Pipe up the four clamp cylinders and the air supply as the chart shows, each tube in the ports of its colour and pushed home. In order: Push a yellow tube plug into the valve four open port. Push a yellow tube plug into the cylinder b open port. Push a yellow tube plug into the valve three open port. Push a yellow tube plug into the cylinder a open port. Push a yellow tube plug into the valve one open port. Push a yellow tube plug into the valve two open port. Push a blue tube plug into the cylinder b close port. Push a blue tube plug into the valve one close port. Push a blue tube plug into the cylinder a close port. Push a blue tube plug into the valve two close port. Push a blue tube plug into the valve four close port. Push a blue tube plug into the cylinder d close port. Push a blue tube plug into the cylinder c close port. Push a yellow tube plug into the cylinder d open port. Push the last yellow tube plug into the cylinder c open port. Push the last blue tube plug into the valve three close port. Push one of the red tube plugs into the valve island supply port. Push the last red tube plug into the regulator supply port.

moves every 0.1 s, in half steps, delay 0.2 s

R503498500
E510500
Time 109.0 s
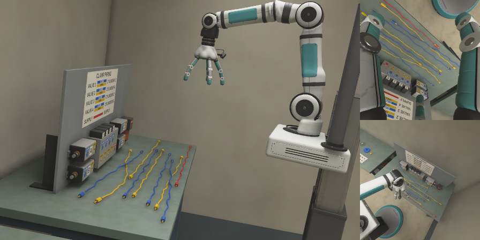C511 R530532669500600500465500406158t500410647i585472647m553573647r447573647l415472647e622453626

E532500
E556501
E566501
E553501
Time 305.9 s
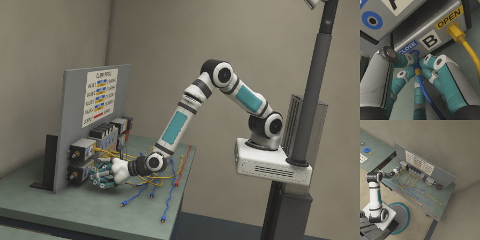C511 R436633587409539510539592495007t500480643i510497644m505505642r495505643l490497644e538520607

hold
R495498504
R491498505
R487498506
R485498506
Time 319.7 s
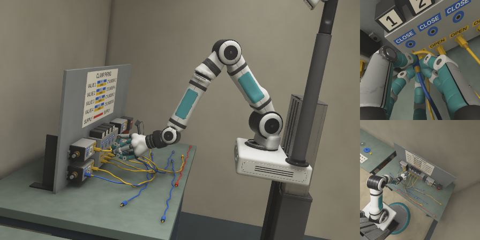C511 R449618633412544517546589507007t500478643i510496644m505504643r497504642l490498644e548499632

hold
R488498503501500502500
R476498504499502504500
R478498504499502504500
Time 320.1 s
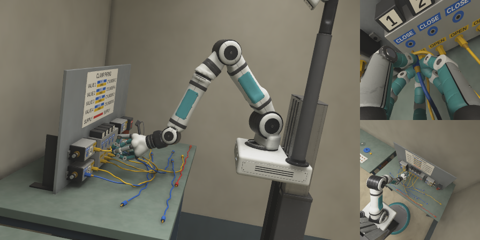C511 R448618633412543517545589507007t500478643i510496644m505504643r497504642l490498644e547499632

R486498504
R493498504
R495500504
R495500504
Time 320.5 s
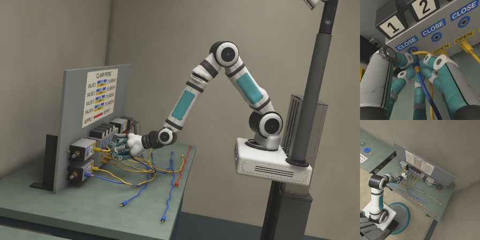C511 R444618633411542518544590506007t500478643i510496644m505504643r497504642l490498644e545501632

R495498504
R497496503
hold
R499498502
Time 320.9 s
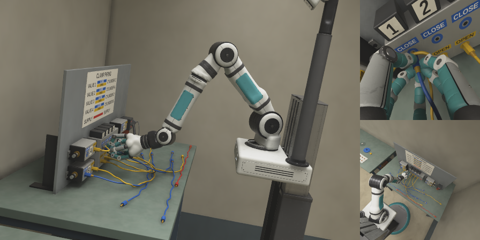C511 R443618633411542518544590506007t500478643i510496644m505504643r497504642l490498644e545501632

hold
hold
R495496504
R489496505
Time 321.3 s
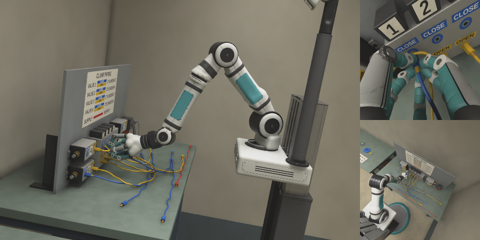C511 R443618633411542518544590506007t500479643i510496644m505504643r497504642l490498644e545501632

R485498506t500525483
R485498504
R485496504
R481498505i463512463l537509464
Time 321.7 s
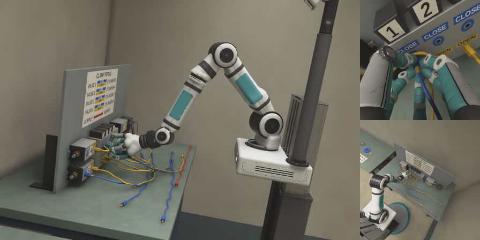C511 R441618633411542518544590507007t500479643i510497644m505505643r496505642l491499644e544502632

R477498506
R475498507
hold
hold
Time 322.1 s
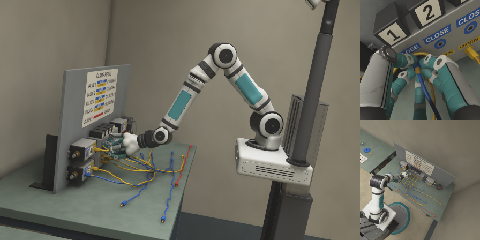C511 R440618634411542518544590507007t500480642i510497644m505505643r497505642l491499644e543503632

R487498506t500523485i463512464m478472466l537509464
R489498505t500517491i473509476m484481478r513481480l527506477
R491498505t500503500i496501494m498500496r499500497l503499495
R493498504t500493504i515495502m510516503r488516504l485493502
Rt500491505i518494503m511517504r487516505l484493503
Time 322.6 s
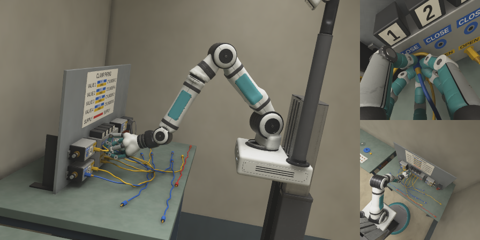C511 R440618634411541518543590507008t500480642i511497644m506506643r496506642l489499644e543503632

Rt500488506i518493503l486493503
Rt500486507i516495503r495507502l490496502
Rt500485507i516497503l493497501
Rt500484507i514498503
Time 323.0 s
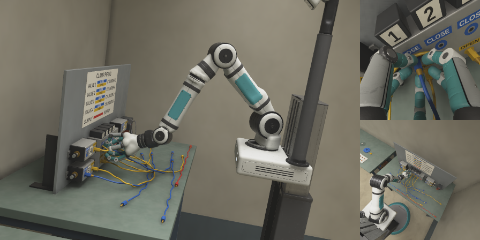C511 R440618634411541518543590507034t500480643i522491644m516522647r484521647l475492646e543503632

R493498504t500483507i514499504
R497496503t500482507
R503492503t500481507i513500504
R511488501t500480506l499500500
